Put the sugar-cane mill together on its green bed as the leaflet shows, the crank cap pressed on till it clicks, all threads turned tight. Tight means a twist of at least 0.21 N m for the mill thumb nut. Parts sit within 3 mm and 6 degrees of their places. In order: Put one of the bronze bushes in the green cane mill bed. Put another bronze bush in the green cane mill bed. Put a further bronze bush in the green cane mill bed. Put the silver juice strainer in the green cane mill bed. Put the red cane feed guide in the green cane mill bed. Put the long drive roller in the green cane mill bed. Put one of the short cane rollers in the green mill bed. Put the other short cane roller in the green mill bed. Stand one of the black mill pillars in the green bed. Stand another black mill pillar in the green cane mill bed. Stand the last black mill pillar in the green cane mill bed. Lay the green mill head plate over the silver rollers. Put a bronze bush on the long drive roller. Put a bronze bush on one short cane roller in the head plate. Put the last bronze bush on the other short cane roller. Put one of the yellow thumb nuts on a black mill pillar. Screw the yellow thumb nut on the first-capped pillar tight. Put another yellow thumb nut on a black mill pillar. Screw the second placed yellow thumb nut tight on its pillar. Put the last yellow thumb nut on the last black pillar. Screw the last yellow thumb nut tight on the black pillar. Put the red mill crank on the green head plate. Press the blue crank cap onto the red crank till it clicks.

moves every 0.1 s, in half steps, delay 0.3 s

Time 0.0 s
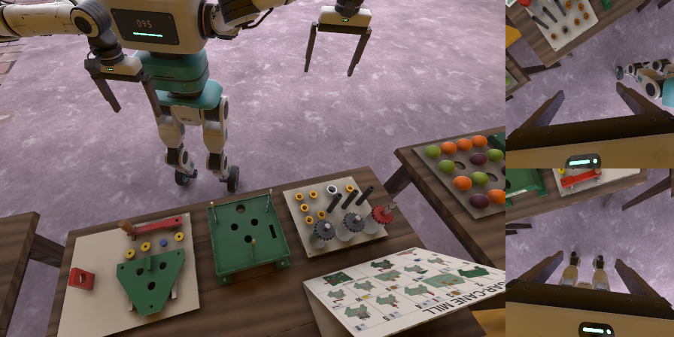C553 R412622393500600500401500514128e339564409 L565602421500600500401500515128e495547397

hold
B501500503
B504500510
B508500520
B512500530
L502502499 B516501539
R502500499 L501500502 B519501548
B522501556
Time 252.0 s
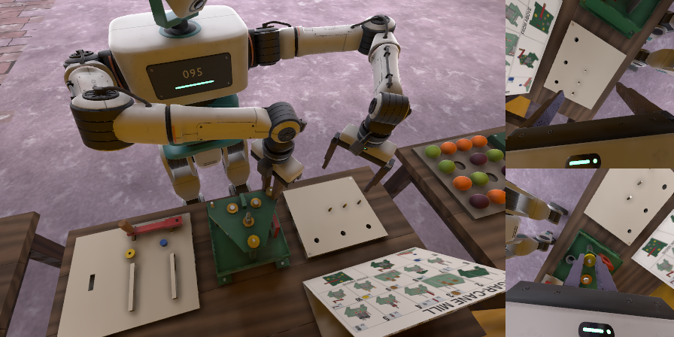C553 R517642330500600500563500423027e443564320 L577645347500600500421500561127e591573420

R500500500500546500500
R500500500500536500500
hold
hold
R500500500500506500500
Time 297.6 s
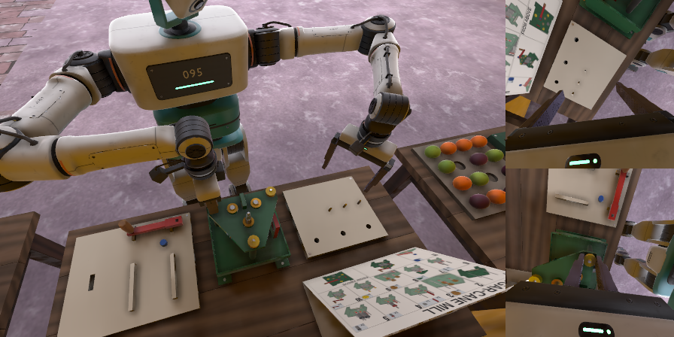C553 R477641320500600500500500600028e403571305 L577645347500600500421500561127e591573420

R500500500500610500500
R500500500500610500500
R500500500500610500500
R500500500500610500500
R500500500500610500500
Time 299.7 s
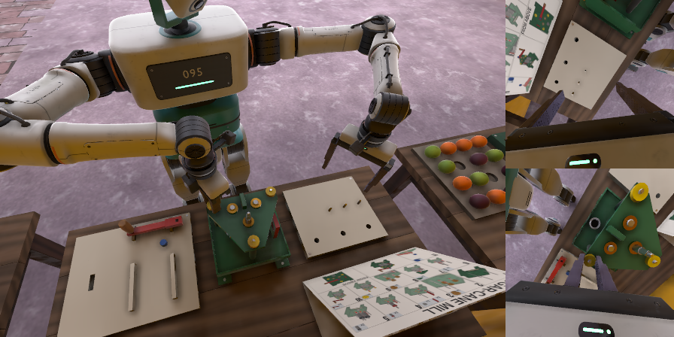C553 R477642320500600500565500424027e403563307 L577645347500600500421500561127e591573420

hold
R500500500500494500500
R500500500500454500500
R500500500500412500500
R499500498500394500500
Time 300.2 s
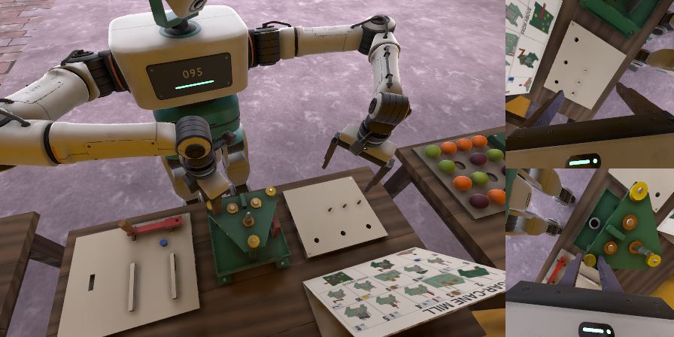C553 R477642320500600500565500424040e403563307 L577645347500600500421500561127e591573420

R500500500500392500500
R498502501498392501500
R500500500498390501500e499506498
R500500500500390500500
R500498500500396500500
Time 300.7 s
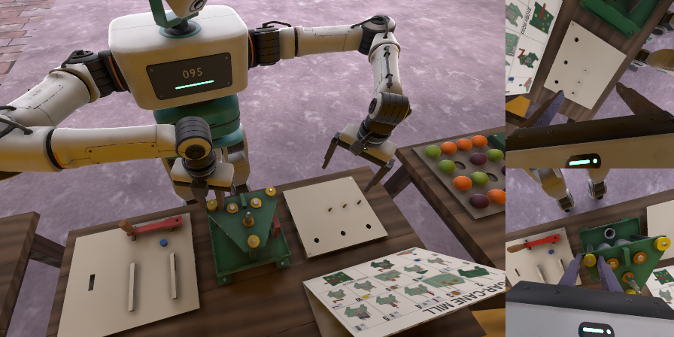C553 R477642320500600500600500507040e403567306 L577645347500600500421500561127e591573420

R500482500500430500500
R498464501500464500500
R485452501500474500500
R470454504500468500500
R450480508500464500500
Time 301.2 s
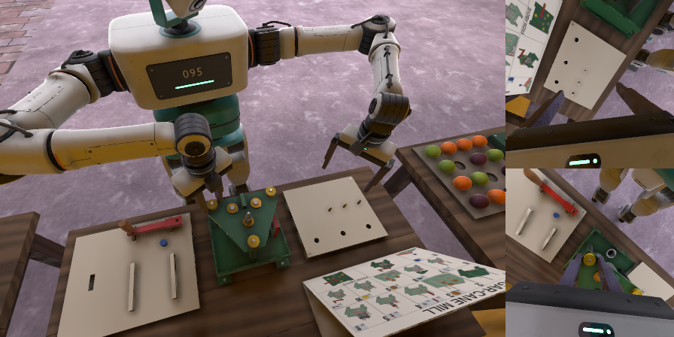C553 R476638320500600500567500574040e403567306 L577645347500600500421500561127e591573420

R434508509500464500504
R419534509501466502500
R411548512501466502500
R409554512501464502500
R409554512500464500500e412530526
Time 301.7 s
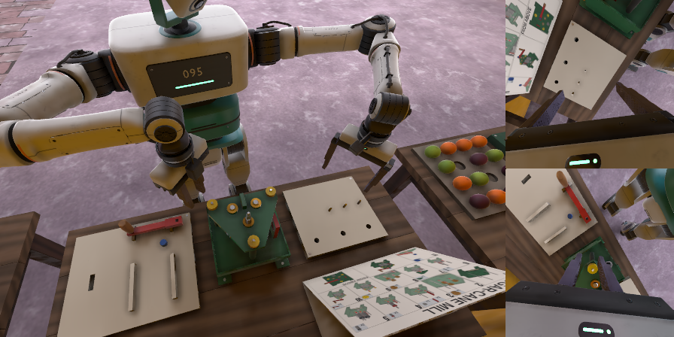C553 R462635322501600499540500591040e388568307 L577645347500600500421500561127e591573420

R414558513500466500500e414532532
R422564513501466502500e424532533
R442576508501464502500
R461586504501464502500
R480596502501464502500
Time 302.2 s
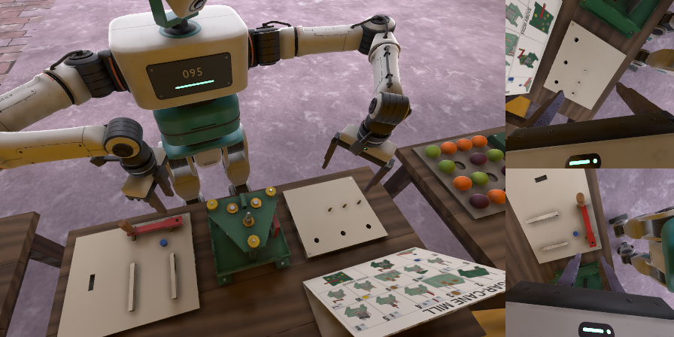C553 R438651325501600499508501600044e364577314 L577645347500600500421500561127e591573420

R494596500500466500500
R500578500500476500500
R500552500500488500500
R500526500
R500508500
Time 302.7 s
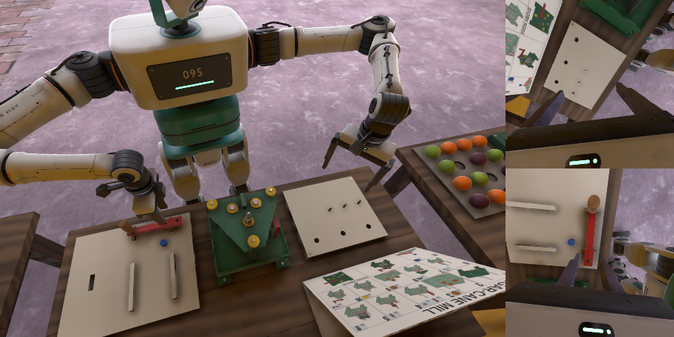C553 R433675326500600500477500597044e361589316 L577645347500600500421500561127e591573420

hold
hold
R503516497499498498500
R504534494e511510496
R503542497
R502536499
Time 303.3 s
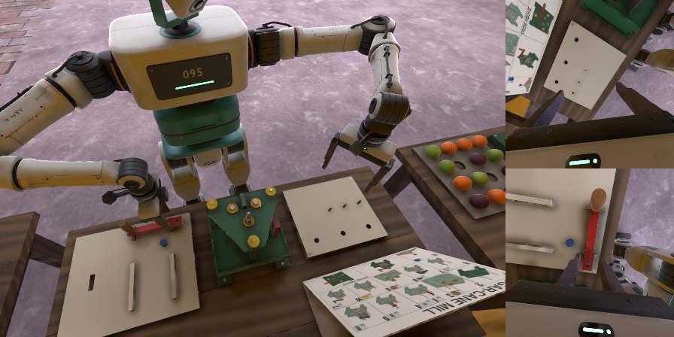C553 R433679326500600500475500597044e361591316 L577645347500600500421500561127e591573420

R500522500
hold
hold
R501500502500500500460
R500500500500500500460
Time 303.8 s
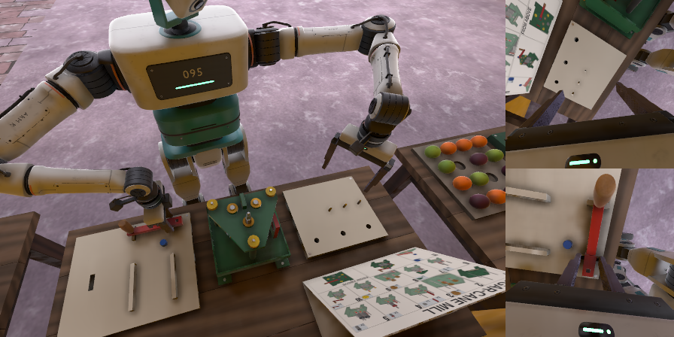C553 R433688325501600500474500597044e363594315 L577645347500600500421500561127e591573420

R500500500500500500460
R500500500500500500462
hold
hold
hold
hold
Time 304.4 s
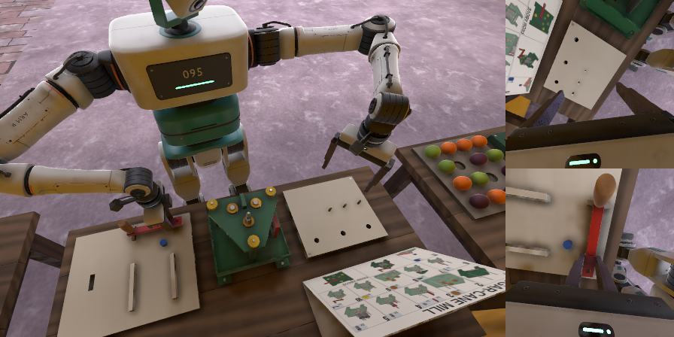C553 R433688325501600500474500597027e363594315 L577645347500600500421500561127e591573420

R500478500
R500454500
R499424498
R500400500
R502390499e492444501
R506390498
R521392493
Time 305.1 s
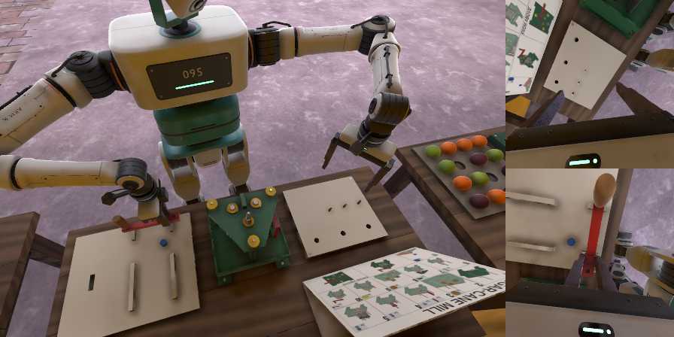C553 R433669325501600500475501597027e360587316 L577645347500600500421500561127e591573420

R537400486
R558412477
R576424473
R587436470e587462470
R590444467e591462477
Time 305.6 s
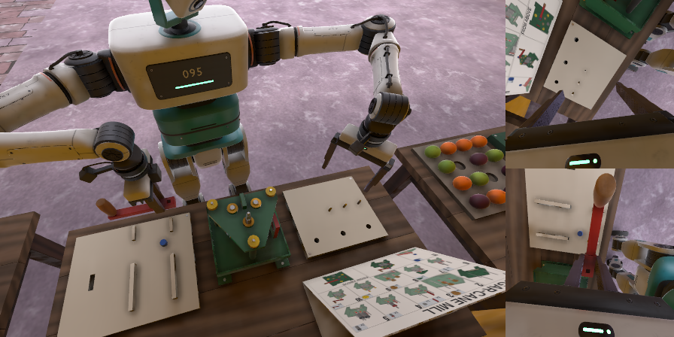C553 R443642321501600500474500597027e366574313 L577645347500600500421500561127e591573420

R592446466e591466483
R592448466e587470489
R592448466
R592446466
R592448466
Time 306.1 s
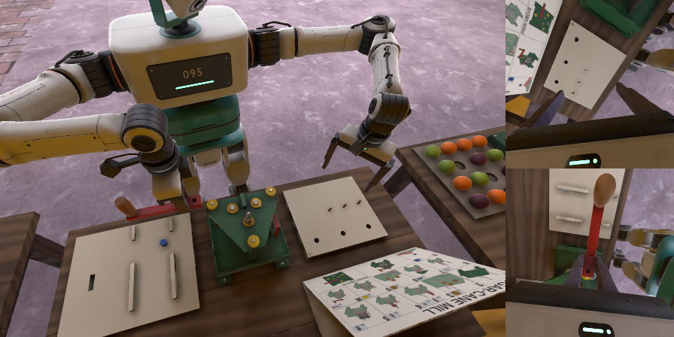C553 R466629313500600501474500597027e391565307 L577645347500600500421500561127e591573420

R586456468
R560482477
R531508486
R512516492
R505508496
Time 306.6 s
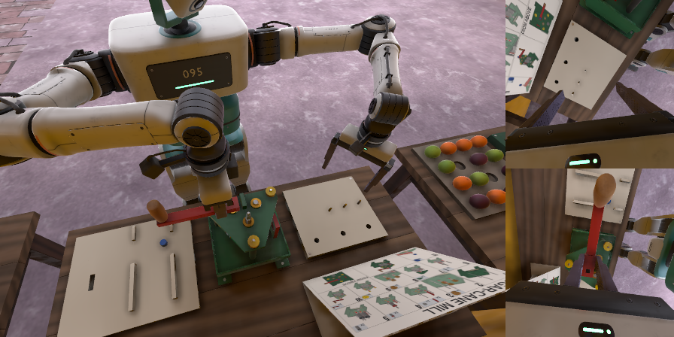C553 R488617306500600501474499597027e414560309 L577645347500600500421500561127e591573420

hold
hold
hold
R510512505501500502500
R521524508
R523530507499500503500
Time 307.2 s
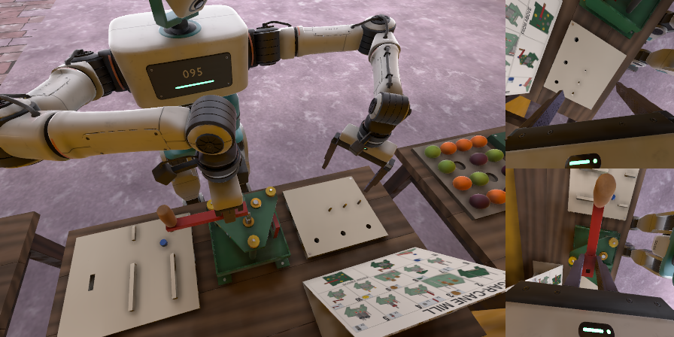C553 R490619305501600500474500597027e415561309 L577645347500600500421500561127e591573420

R519526506499500503500
R510522505
R503518501
R500514500
R500510500
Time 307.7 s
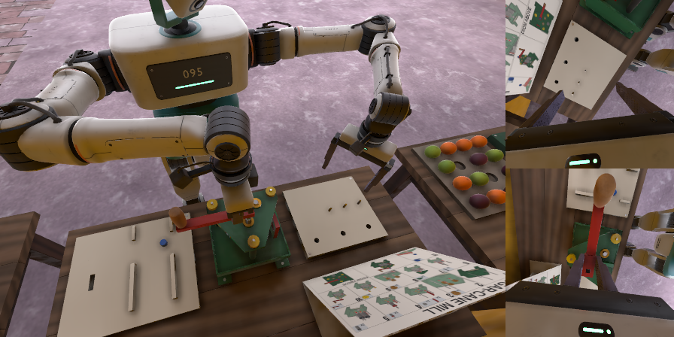C553 R495626306499600500474500597027e420564309 L577645347500600500421500561127e591573420

R500506500
hold
hold
R498506501
R498512501
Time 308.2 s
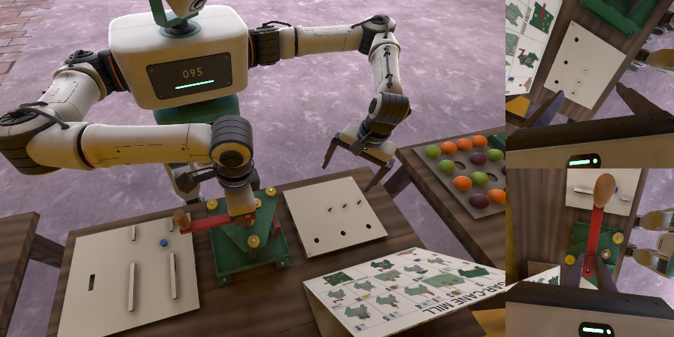C553 R495629306500600500474500597027e420565309 L577645347500600500421500561127e591573420

R500516500
R500514500
R500508500
R500504500500500500515
hold
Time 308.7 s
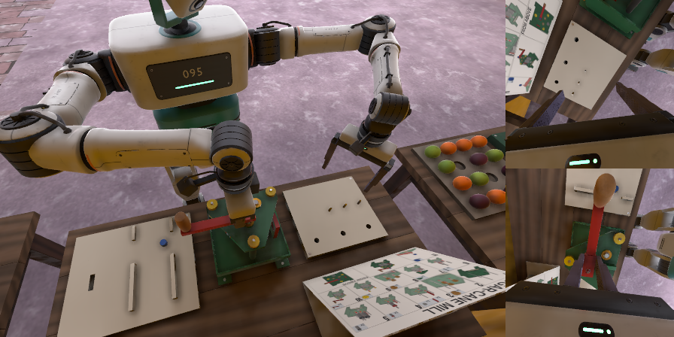C553 R495633306500600500474500597027e420567309 L577645347500600500421500561127e591573420

hold
hold
R500498500
R498480501500498500500
R500456500500494500500
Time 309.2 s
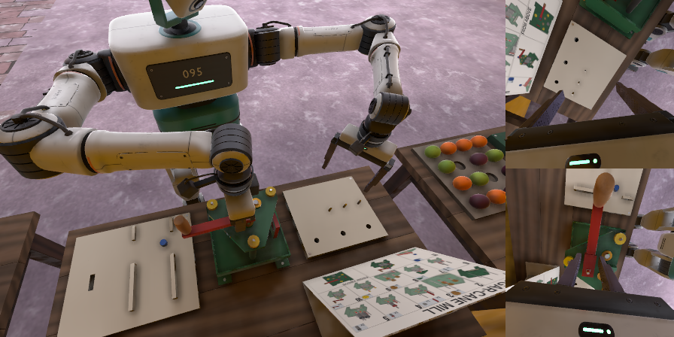C553 R495633306500600500474500597042e420567308 L577645347500600500421500561127e591573420

R500426500500486500500
R494408502500476500500
R469410502500468500500
R442426502500466500494
R415458504500468500500
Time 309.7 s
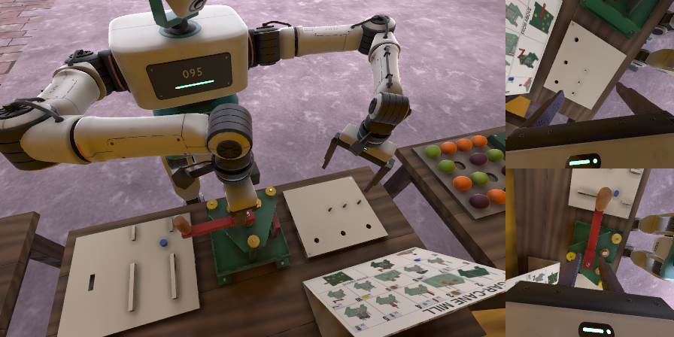C553 R494618306500600500464500593042e420561310 L577645347500600500421500561127e591573420

R397486506501470502500
R391500506501472502500e398506495
R391504506503474501500e396510502
R391504506503474501500e395504513
R389504507501472504500e395502521
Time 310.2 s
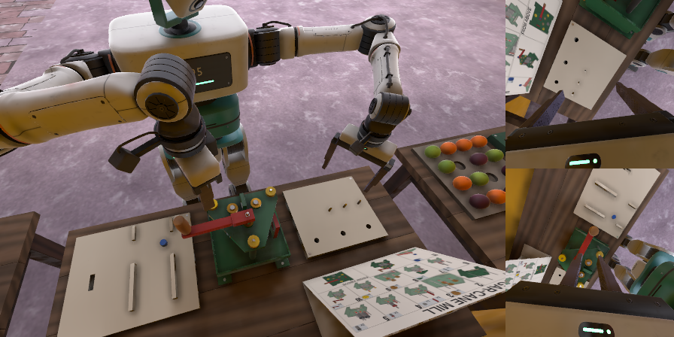C553 R472608307501600499438501579036e398558309 L577645347500600500421500561127e591573420

R389508507501472504500e397510527
R393518507503470501500e402526529
R405540505503468501500e411538531
R423566504501466502500
R451590503501466502500
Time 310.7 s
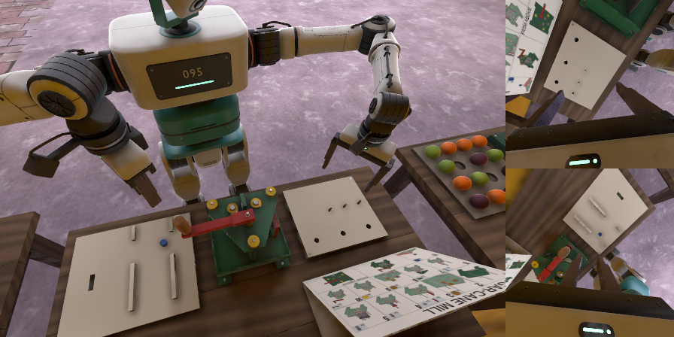C553 R439611309501600500418501557036e369561315 L577645347500600500421500561127e591573420

R477602501501468502500
R492608501501472502500
R498608501501472502500
R498608501500472500500
R500608500500474500500
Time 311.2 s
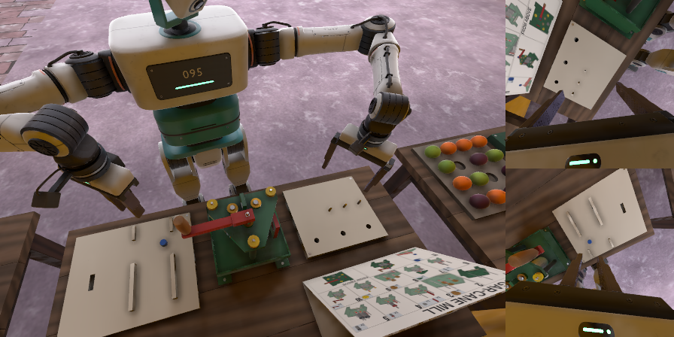C553 R430634310500600500405500532036e356575319 L577645347500600500421500561127e591573420

R500608500500474500500
R500608500499472498500
R500606500499474498500
R500600500498476501500
R500580500498482501500
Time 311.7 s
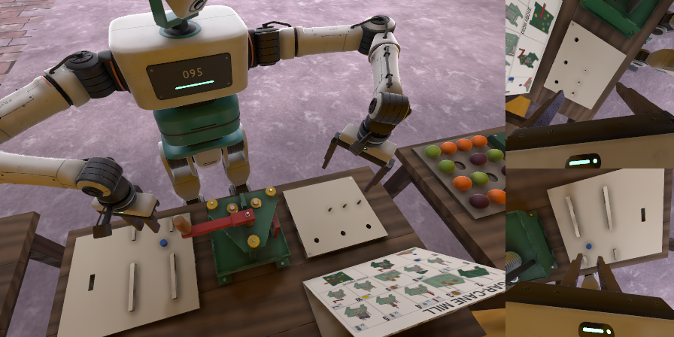C553 R430664310499600501400499506036e356587318 L577645347500600500421500561127e591573420

R500554500499490498500e506512498
R499528498499496498500e500504500
hold
R500500500
hold
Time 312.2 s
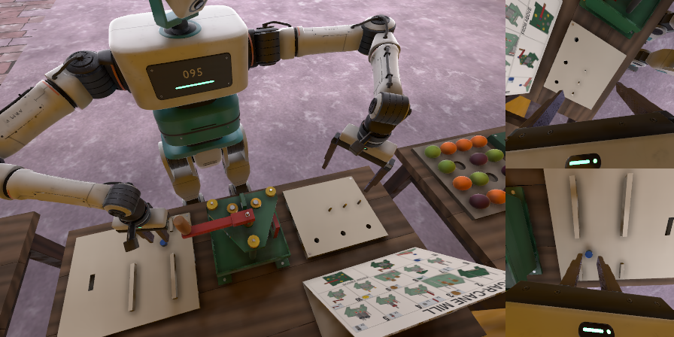C553 R430683310500600500400500492036e359594318 L577645347500600500421500561127e591573420

R500502500
R504514499
R506530498499500498500
R504536499
R500534500
R500520500
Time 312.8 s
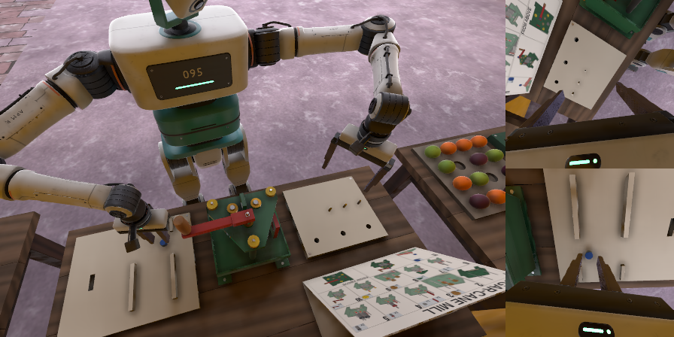C553 R431686309500600500400500492036e359595317 L577645347500600500421500561127e591573420

hold
hold
R500500500500500500464
hold
hold
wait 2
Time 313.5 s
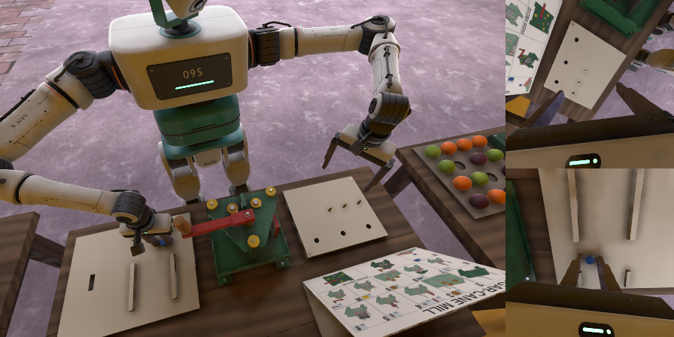C553 R431691309500600500400500492036e360597317 L577645347500600500421500561127e591573420

hold
hold
hold
R500480500
R500456500
R500426500
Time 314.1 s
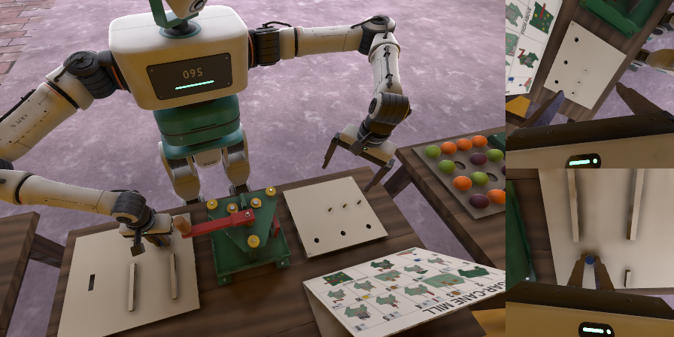C553 R431691309500600500400500492021e360597317 L577645347500600500421500561127e591573420

R500404500
R500394500
R498392501e492456502
R500392500e494452500
R500392500
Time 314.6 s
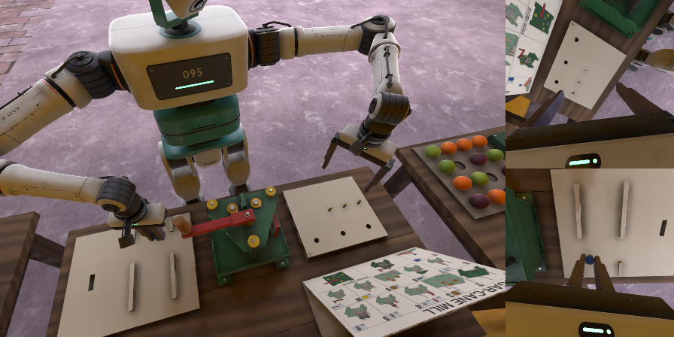C553 R431670309501600499400501492021e357589318 L577645347500600500421500561127e591573420

R500392500
R500390500
R500392500
R504392501
R516394499e528450489
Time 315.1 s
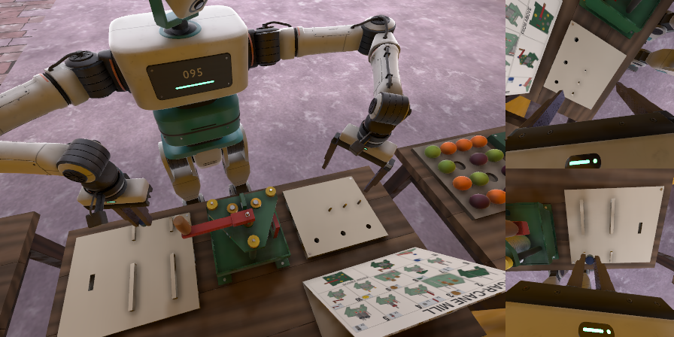C553 R431637309501600499400501492021e356578319 L577645347500600500421500561127e591573420

R533402498e543448482
R560422497e567452472
R585444496
R601466495
R608484495
